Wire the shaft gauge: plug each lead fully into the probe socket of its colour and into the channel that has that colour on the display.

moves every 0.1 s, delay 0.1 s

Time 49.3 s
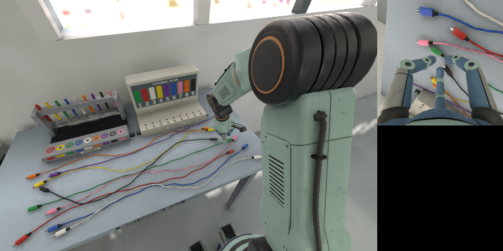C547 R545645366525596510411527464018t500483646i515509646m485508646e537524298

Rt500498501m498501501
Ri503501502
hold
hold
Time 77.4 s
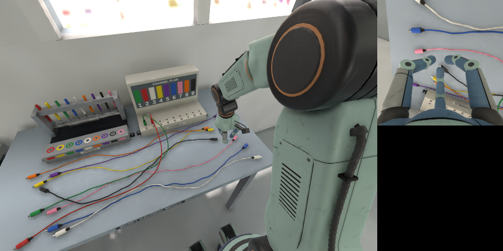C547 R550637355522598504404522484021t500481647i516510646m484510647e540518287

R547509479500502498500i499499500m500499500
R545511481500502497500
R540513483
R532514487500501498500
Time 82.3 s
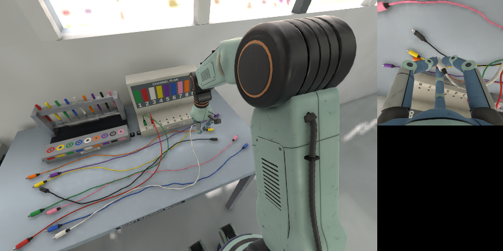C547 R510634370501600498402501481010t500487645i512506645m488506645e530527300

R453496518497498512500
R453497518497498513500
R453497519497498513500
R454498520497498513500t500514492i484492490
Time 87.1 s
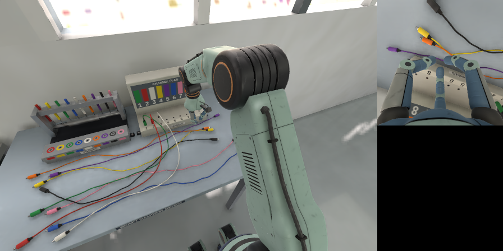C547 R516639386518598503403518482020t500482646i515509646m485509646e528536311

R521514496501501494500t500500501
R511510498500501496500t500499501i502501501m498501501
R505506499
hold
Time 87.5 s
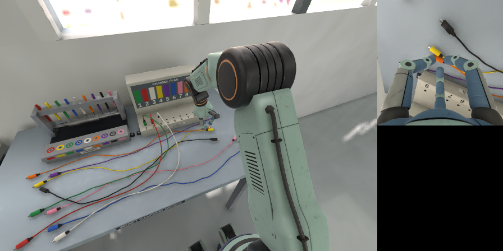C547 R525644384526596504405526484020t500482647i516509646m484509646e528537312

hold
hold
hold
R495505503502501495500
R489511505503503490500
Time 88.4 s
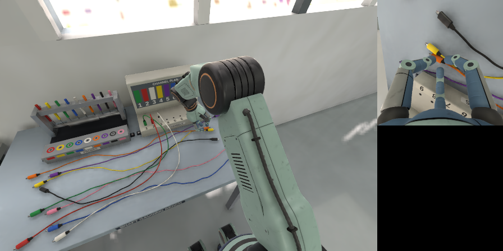C547 R520651387548588506413548490021t500482647i516509647m484509647e518547317

R510512499
R518504499t500497500i503501500m498501500
R524499499500500504500i502501500m498501500
R523498500499500508500t500501500i499499500m501499500
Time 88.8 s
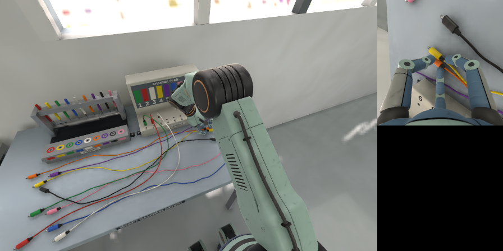C547 R527654387553585507416553491025t500479647i518510647m482510647e519548319

R513496500498500513500t500506499i494496498m506496498
R502494500498500516500t500507497i491495496m509495496
R498495500498500518500t500506498
R499499500498500518500t500498501i502502501m498501501
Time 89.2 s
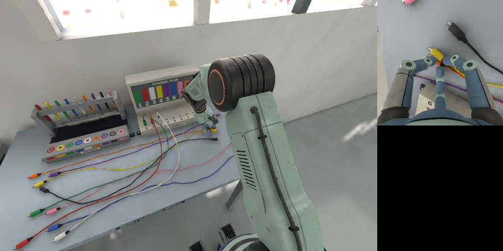C547 R529653387533594504406533489010t500486645i511506644m489506644e527542316

R501505500499500512500i505503503
R502507501499500506500
R503506501
R505504501500500500500m498501501
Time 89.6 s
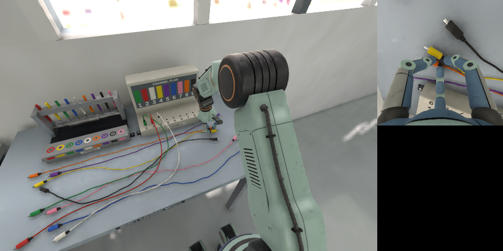C547 R530655387521598503403521489018t500482647i515509646m485509646e531541317

R506503500501500496500m498501501
R506503500501500492500t500501500m499500501
R503504500501500488500t500504498i496497498m504497498
R500504500502500483500t500506498i494496498m507496497
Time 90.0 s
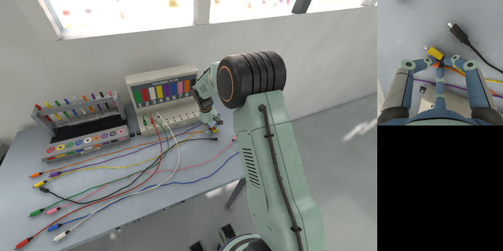C547 R532655387531595504406531489018t500483646i514508645m485509646e528543318

R498504500502500481500i495497498m507496497
R497504500502500480500
R497504500503500480500i497499499
R498503500503500481500t500504498
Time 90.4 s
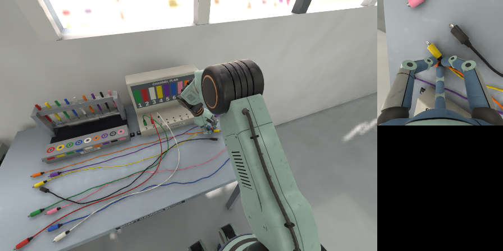C547 R531656387556583507418556491010t500485646i510505644m489506644e520549320

R499502500502500488500
R500502500500500495500
hold
Rm504499499
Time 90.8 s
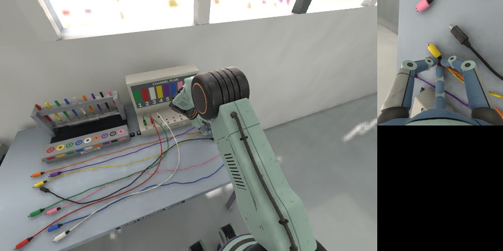C547 R531656387564576508424565491008t500487645i510504644m489505644e517552321

hold
hold
R501501500t500501500i500501500m502500499
R501500500t500495501i505504502m496503501
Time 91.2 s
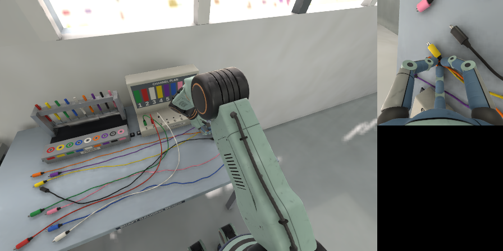C547 R531656387565576508424565491008t500487645i510504644m489505645e517552321

R501499500t500489502i511508503m491507502
R500497500t500488501i512508503m489507502
R500494501500500502500i511508502m489507502
R500492501500500505500t500499500i507505502m493505502
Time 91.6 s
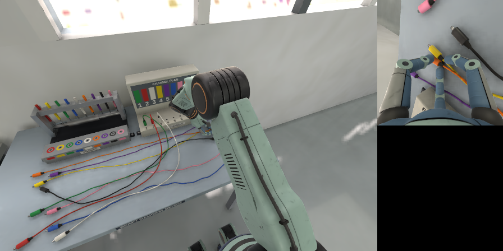C547 R531654387564577507424564491031t500475646i520511646m480511646e518551320

R500488500499500509500t500500501i504503501m497503501
R499486499498500513500t500501500i499500500m501500500
R496485499498500515500t500502500i496498499m504498499
R493486499498500517500t500506498i491495497m508495497
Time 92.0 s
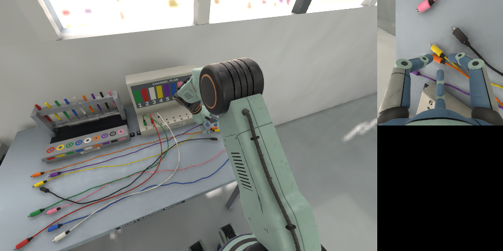C547 R530649387549587506414550490034t500476647i522513647m478513647e523544316

R490488499498500516500t500505500i495497500m505497500
R491491499499500514500t500504500i497498500
R493494499499500511500i498499501m502499501
R496496500499500508500t500503499i496498499m503498499
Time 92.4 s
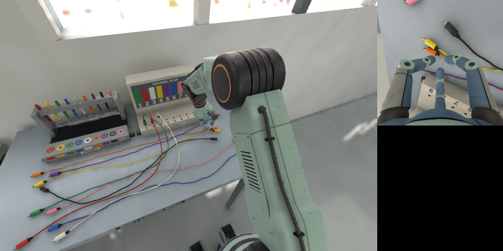C547 R526645386530595504405530489023t500481646i517510646m483510647e527538313

R498498500t500501500i500499500m501499500
Rt500503499i496498498m504497498
Rt500499501i501500501m500500501
hold
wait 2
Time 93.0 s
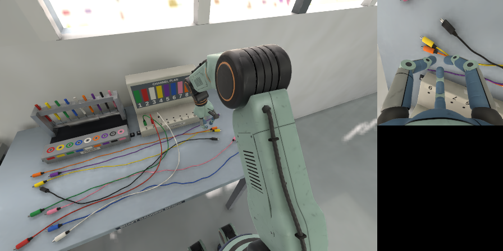C547 R525645386527596504404527489020t500482647i516509647m485509647e528538313

R500501499
R503506498500500496500
R506510498501500490500
R508513497501501488500
R508514496501501487500
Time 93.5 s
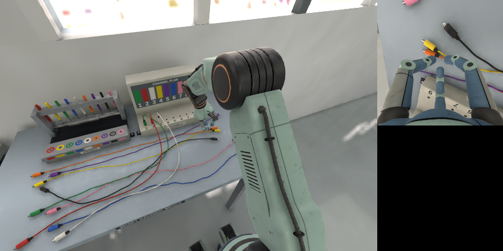C547 R528648385538593504408538490020t500482647i516509647m484509647e526540314

R506517497502500485500
R503518499502500484500t500498500i501501500m498501500
R509511501
R517503503500500499500t500497500i503502500m497502500
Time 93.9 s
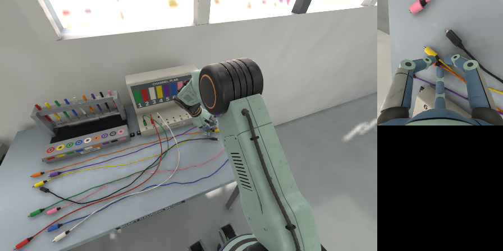C547 R532654384555584506417555491022t500481647i516509647m484509647e521546318

R524499503500500504500m497502500
R524499502499500507500t500501500i499499500m501500500
R513496501499500512500t500506498i493496498m506496498
R501494500498500516500t500503500i498499500m502498500
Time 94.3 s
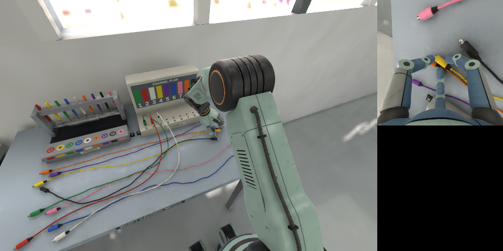C547 R539654385545589505411545490021t500481646i516509647m484510646e528543317

R498495500498500518500t500503499i496498498m503498498
R499499501498500518500t500499501i502501501m499501501
R501504501499500513500
R502507501500500506500i502501501
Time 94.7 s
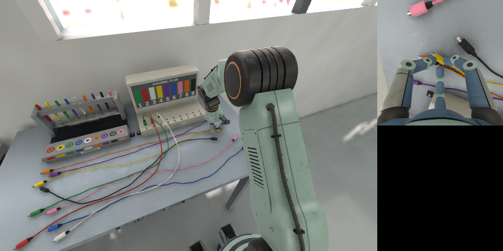C547 R538654385523597503403523490019t500482647i515508646m485509646e534539316

R503506500500500502500
R505505500
R506506500500500497500
R505506500500500493500t500498501i499500500m501499500
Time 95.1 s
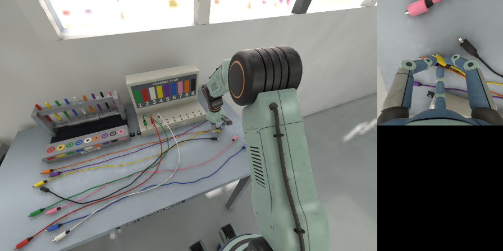C547 R540654386523597503403523490017t500486645i516509647m485509647e535539316

R503507500500500488500t500500501i494497498m505497498
R501508500501500483500t500502500i491495496m509494496
R499507499502500481500t500503499i490494495m509494495
R497506499502500481500t500504499i489494495m509495495
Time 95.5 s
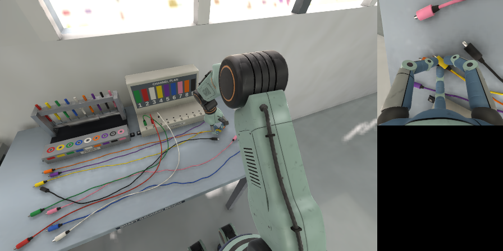C547 R541655386543590505411544490012t500487645i514507646m488506645e529543318

R498506500502500480500t500505498m509496495
R498505501503500481500
R499504501502500488500t500503499i493499498m506499498
Rt500504498i492498497m507499497
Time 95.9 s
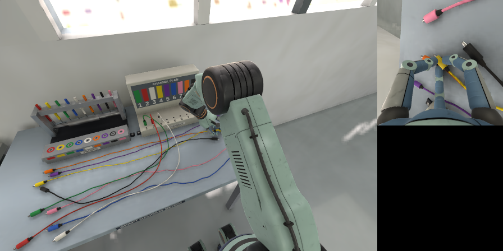C547 R540655386564577507424564491012t500486645i514505645m488504645e522549320

Rt500505498i491498497m508498497
Rt500506497i490498495m509498496
hold
R501502500t500505498i490498496m508498497
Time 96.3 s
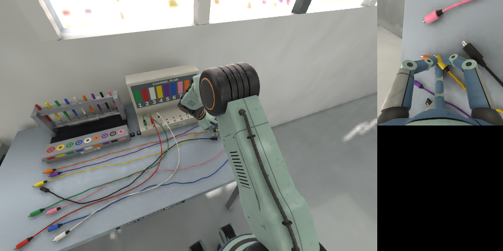C547 R540655386564577507424564491011t500486645i514504645m488504645e522549321

R501501500t500499500i496502499m502502499
R501499500t500491501i505506501m494506501
R501498501t500488502i508508502m490509502
R501496501500500501500t500489502i509508502m490509502
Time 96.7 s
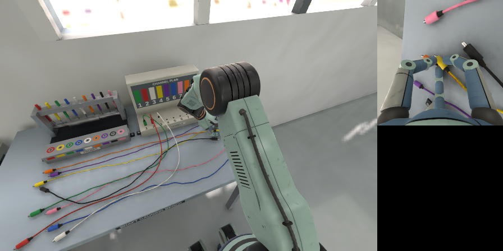C547 R540655386564576507424564491022t500479646i517508645m484508645e522549320

R501493500500500504500t500495501i508507502m491507502
R500489500499500508500t500499500
R499486500498500511500i501501500m500501500
R496485500498500514500t500502499i498498499m502499499
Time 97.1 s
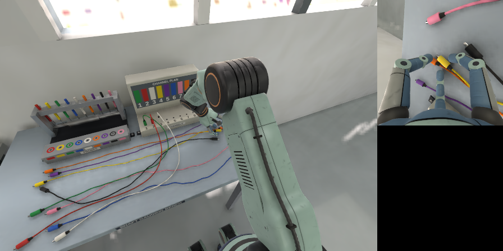C547 R540651386555583506417556491038t500475647i524514647m476515647e525544317

R493486499498500516500t500505498i493495497m507496497
R491489498499500517500t500505500i496497500m504497500
R491491499499500515500i497498501
R491493499499500512500t500503501i498499501m501499501
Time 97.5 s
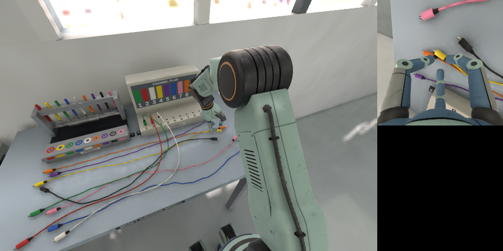C547 R536646385535594504407535490027t500480646i519511646m480512646e530537313

R494495500499500509500i496498500m503498500
R497497500499500505500t500501499i498499499m502499499
Rt500505498i494496497m506496497
Rt500501500i499500500m500499500
